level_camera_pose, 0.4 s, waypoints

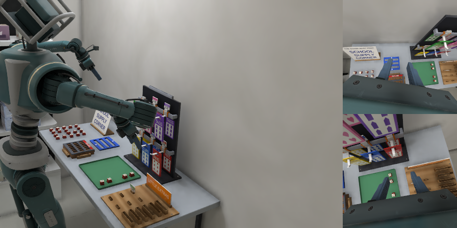R -118 649 1388, 39 88 28, 58 0 -82, 57. L -370 451 1793, 54 82 19, 34 0 -94, 40. Base. Camera 866, 2 34 94, 100 -7 0
R470662597539588528558500418057 L408613698554582519534500406040 B500500500

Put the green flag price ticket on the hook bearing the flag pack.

R471696581540587529558500418057
